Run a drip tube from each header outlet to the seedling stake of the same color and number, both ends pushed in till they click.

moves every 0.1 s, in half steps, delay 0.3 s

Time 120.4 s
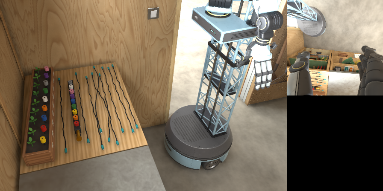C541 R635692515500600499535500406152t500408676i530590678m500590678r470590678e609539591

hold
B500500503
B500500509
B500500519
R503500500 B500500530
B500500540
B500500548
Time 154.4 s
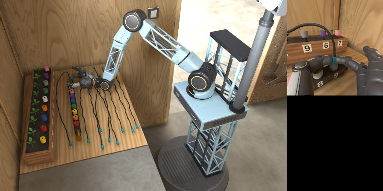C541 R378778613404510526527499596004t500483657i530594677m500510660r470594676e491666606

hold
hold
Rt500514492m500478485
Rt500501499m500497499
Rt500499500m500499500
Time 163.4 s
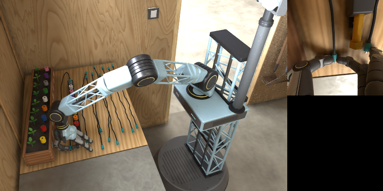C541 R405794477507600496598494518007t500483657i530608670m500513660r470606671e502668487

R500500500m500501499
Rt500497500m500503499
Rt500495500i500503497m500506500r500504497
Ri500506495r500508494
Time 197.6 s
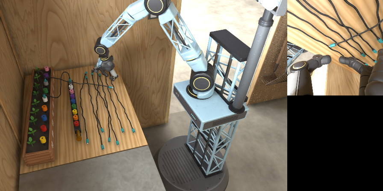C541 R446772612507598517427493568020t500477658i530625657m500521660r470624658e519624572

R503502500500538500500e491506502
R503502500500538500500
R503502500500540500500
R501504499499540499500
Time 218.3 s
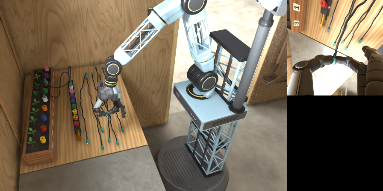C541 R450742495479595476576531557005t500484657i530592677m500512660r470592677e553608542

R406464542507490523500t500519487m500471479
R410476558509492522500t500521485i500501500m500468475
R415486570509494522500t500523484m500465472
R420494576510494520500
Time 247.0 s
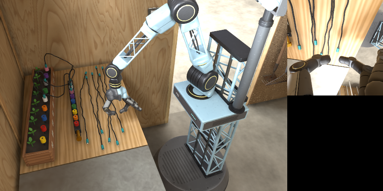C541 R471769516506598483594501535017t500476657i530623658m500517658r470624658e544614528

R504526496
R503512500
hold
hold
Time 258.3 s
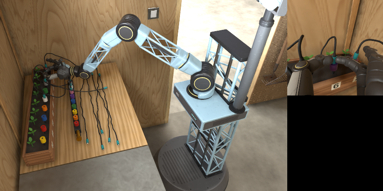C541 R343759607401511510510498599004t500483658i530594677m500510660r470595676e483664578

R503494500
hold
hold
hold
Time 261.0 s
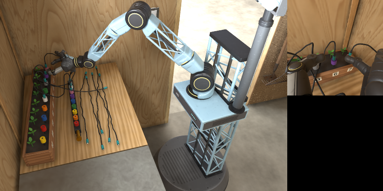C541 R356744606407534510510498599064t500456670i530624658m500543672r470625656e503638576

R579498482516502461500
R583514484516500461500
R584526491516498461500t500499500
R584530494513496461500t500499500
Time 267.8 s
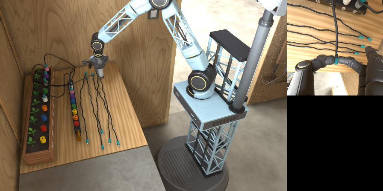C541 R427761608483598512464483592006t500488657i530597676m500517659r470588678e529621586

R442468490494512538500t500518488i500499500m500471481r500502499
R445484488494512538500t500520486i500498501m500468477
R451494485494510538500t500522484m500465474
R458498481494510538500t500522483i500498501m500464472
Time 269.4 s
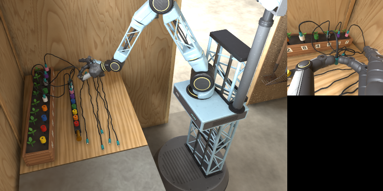C541 R403750587410537521518490598005t500489657i530595676m500517659r470594676e518624566

R459560467495504515500
R470550482m500464473
R479538492498500504500t500519486i500497501m500468477r500498501e462542491
R487524498t500516489i500496502m500472482r500496502
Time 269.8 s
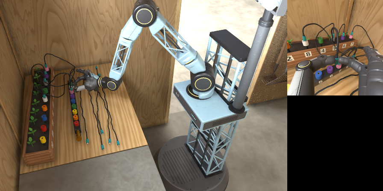C541 R394762577406522526526498597005t500489657i530595676m500517659r470594676e498641563

R494516500t500513491i500494502m500476486r500493503
Rt500510494m500481490r500496502
Ri500500499m500482490r500501500
Ri500504499r500503499
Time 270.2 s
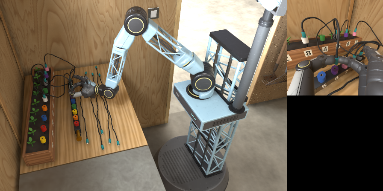C541 R390769575405519526526500596005t500489657i530592678m500517659r470592677e493647561

Ri500504498r500504498
R497502500499500501500
R497506500496502501500i500502499
R496514501
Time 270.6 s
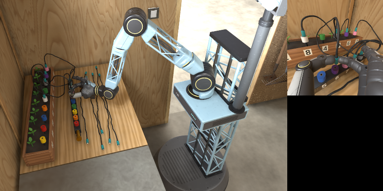C541 R389770575405519526526500596005t500488657i530592677m500517660r470591678e493647562

R496516501494502500500
R496516501
R497514500497500500500
R500514500
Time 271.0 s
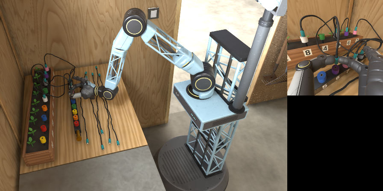C541 R389771575405519526527502596005t500488657i530594676m500517660r470593677e492648562

R500512500
R499512501
R497512500
R499514501t500511493m500481489r500501500
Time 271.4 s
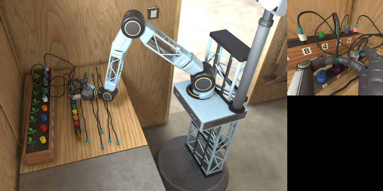C541 R388775575406520526528504596005t500488657i530594676m500517660r470593677e489651563

Rt500513491m500477486
Rt500516489m500474483
Rt500518487m500470480
Rt500520485m500467476
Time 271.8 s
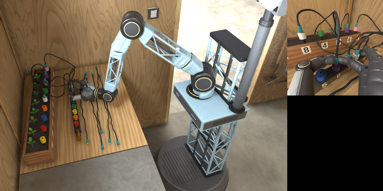C541 R388776575405519526528504596005t500488657i530594676m500517659r470594677e488652563

Rt500523483m500464473
R500508500
R500510500
R500516500
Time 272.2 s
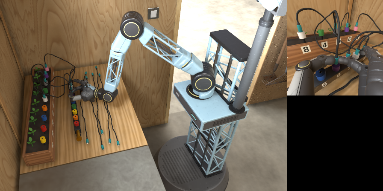C541 R388776575406520526528504596005t500489657i530594676m500517659r470594677e488652563

R500522500
R500532500
R500536500
R501530501
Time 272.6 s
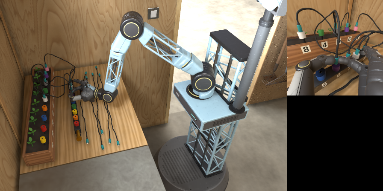C541 R388777575405519526528504596005t500489657i530594676m500517659r470594677e488653563

R500526500
R500514500
R501502501
R501496501
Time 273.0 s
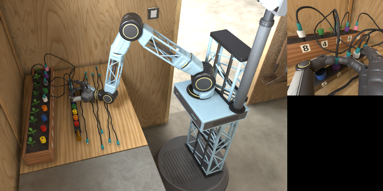C541 R388778575405519526528504596005t500489656i530594676m500517659r470594677e487654563

R500494500
R500494500
hold
hold
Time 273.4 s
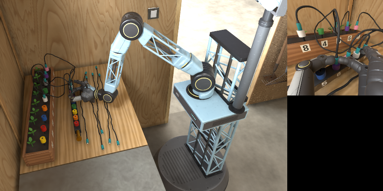C541 R388778575406520526528504596005t500489657i530594676m500517659r470594677e488653563

Rt500515490m500474484
Rt500504498m500493497
Rt500499500m500499500
Rm500501500
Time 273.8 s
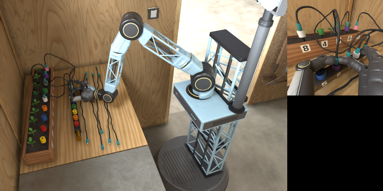C541 R388778575406520526528504596005t500489657i530594676m500517659r470594677e488653563

Rt500499500
hold
Rt500496499m500502499
Rt500488501i500513494m500507500r500513493
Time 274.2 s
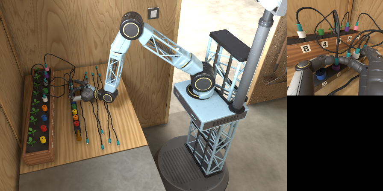C541 R388777575406520526528504596009t500487657i530594676m500519660r470594677e488653563

Rt500486501i500517491m500508500r500517491
Rt500491500i500517490m500504500r500517490
Rt500497500i500516489m500499500r500516489
Ri500514490r500513490
R504500499t500497500i500510492m500501500r500510492
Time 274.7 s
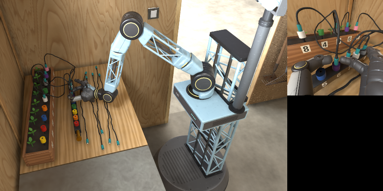C541 R388777575406520526528504596026t500476658i530607670m500526660r470608670e488653563

R516500496t500493500m500505500
R529494493499500499500t500490500i500502498m500509500
R537480490498500491500t500489503i500503497m500511504r500501499
R539464489496500484500t500488509m500511510
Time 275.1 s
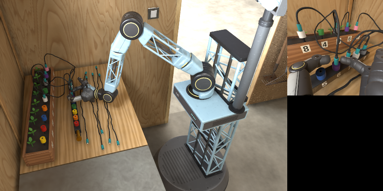C541 R389777575406520526528504596028t500474657i530623659m500525660r470623658e488652563

R536450489494500478500t500488513m500511513
R532444490493498474500t500491513m500509512
R529442493491498473500
R529442493491498470500
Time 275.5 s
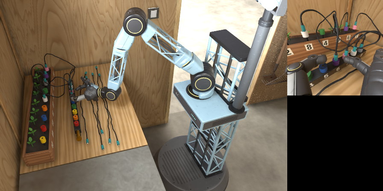C541 R396772573407527526528504596055t500461663i530622659m500539667r470624657e498641562

R526442493491500470500
R526442493493500471500
R527444494493500471500
R524452497491500470500t500499500
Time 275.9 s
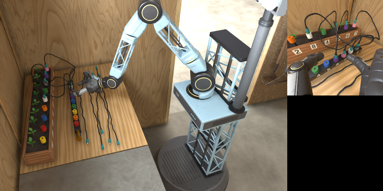C541 R402761572414546523528504596070t500453674i530622659m500546676r470625657e518624561

R518466499489500470500t500499500
R511478501486500472500
R506490500480500475500
R500504497473500476500
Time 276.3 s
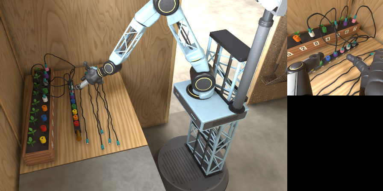C541 R407751571424561520529504596070t500453674i530622659m500546677r470625657e530616557

R502514493468502477500
R512518486467506479500
R527510473468508480500
R533500462474508483500
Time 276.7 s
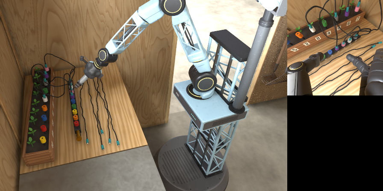C541 R409749570438578508530514594071t500452674i530622659m500546677r470625657e534615551

R538496452478508485500t500503495i500502498m500496495
R541496447481510485500t500507490m500492490
R547498438481512482500t500510485m500490485
R556504425480516478500t500510488i500503497m500491489
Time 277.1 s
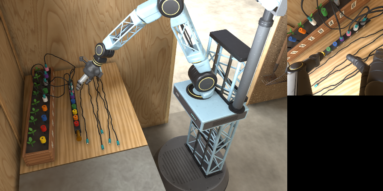C541 R415751563449586494538529588070t500452674i530622659m500546676r470625657e535614547

R562510414481520476500t500508492m500491494
R565514408484522474500m500490498
R564514407486522472500t500503499m500494499
R564514407487520471500t500503501m500494500
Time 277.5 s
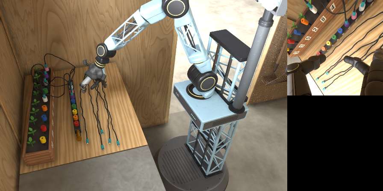C541 R426751549459590486552535578046t500464660i530621660m500533661r470625657e541613541

R564516407489520473500t500505502m500495500e515502454
R564520407491520473500t500506501
R564524407494522473500
R561528409494522473500t500504500
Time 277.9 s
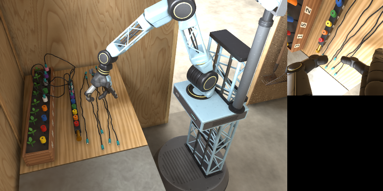C541 R440754529474595482570531565032t500469657i530621661m500525660r470625657e545612532

R562532411497522473500t500503500m500499500
R562536411498524472500t500500499m500496498r500499500
R559538413501524472500t500505496i500501499m500488494r500496504
R553544422503524470500t500499500i500504496m500499500r500501500
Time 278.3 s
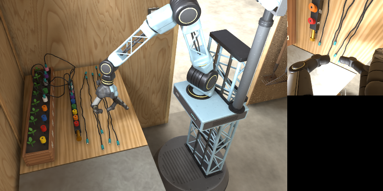C541 R452759512487597480583521552024t500474658i530621661m500522660r470625657e546614525

R543550437503520476500t500501501m500504502
R527552459502514485500
R515544481500508492500i500503497
R506532495
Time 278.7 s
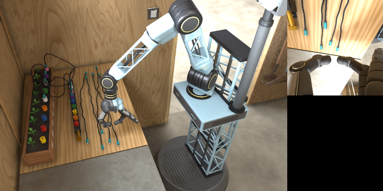C541 R466768493506598482594501534016t500477657i530620661m500516658r470623658e544620510

R501518499i500503497
Ri500503497
R500500500i500503497
Ri500503497
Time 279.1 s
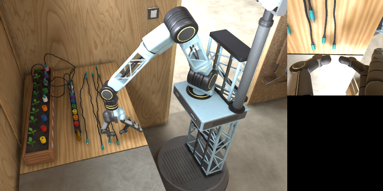C541 R469777489510598483595495529020t500477658i530618662m500521660r470624657e540624505

hold
R500508500i500505496
R499524501499502499500
R499546501i500506495
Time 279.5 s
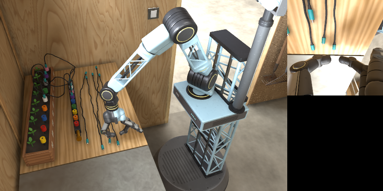C541 R469777488510598483595495530021t500477658i530616664m500521660r470625657e540624505

R497562503501502499500i500505496
R500564503501502499500i500505496
R506552503
R510536505
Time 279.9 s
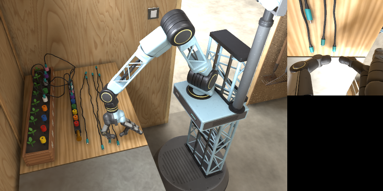C541 R469782489511598482596495529021t500477658i530620661m500521660r470625657e536626504

R514522503i500502498
R511514503
R506512503
R501510501
